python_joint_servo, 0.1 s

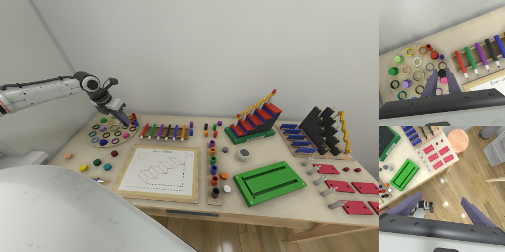R joints 14 109 20 113 -64 105 -137, 329 -419 1107, 17 -4 -98, -26 -97 0, 128. L joints 85 94 -93 95 86 -66 14, 423 577 838, 29 5 -96, 20 -98 0, 26. Torso joints 302. Base. Head 29 43. Camera 143 40 1276, 64 35 -68, 48 -88 0
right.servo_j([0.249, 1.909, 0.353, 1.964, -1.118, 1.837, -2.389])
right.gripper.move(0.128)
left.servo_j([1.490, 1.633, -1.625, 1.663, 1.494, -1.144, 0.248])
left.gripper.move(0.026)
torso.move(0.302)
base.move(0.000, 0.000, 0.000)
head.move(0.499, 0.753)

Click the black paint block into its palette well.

right.servo_j([0.247, 1.910, 0.353, 1.963, -1.118, 1.835, -2.389])
left.servo_j([1.461, 1.711, -1.638, 1.631, 1.538, -1.100, 0.130])
left.gripper.move(0.000)
head.move(0.497, 0.754)
